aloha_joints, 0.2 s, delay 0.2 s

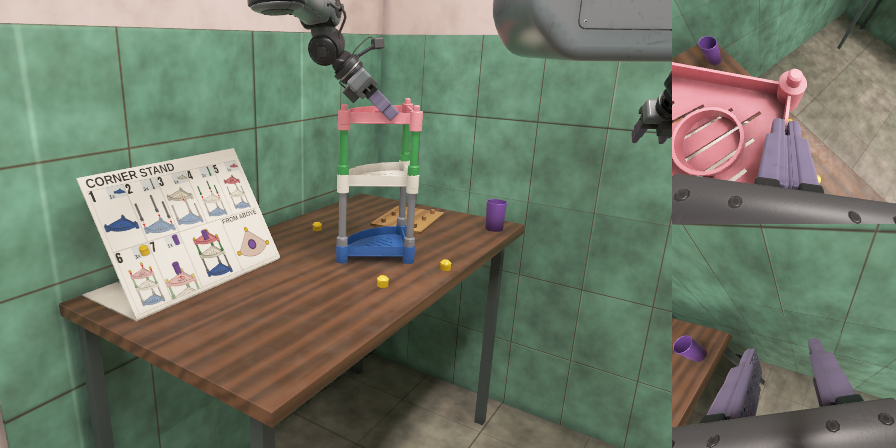R joints 83 75 -114 111 -14 -45 -67, 562 -432 1039, 76 -20 -62, -26 -97 0, 48. L joints 80 40 -86 65 -67 37 -155, 591 187 1090, -5 -72 -70, -100 8 0, 2. Torso joints 622. Base. Camera -702 424 1245, 95 -8 -31, -8 -100 1
[1.398, 0.704, -1.499, 1.134, -1.169, 0.645, -2.713, 0.03, 1.448, 1.307, -1.991, 1.938, -0.238, -0.785, -1.163, 0.51, 0.622, 0.000, 0.000, 0.000]

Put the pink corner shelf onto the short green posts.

[1.384, 0.700, -1.504, 1.123, -1.156, 0.648, -2.723, 0.32, 1.448, 1.308, -1.991, 1.938, -0.238, -0.785, -1.163, 0.51, 0.622, 0.000, 0.000, 0.001]
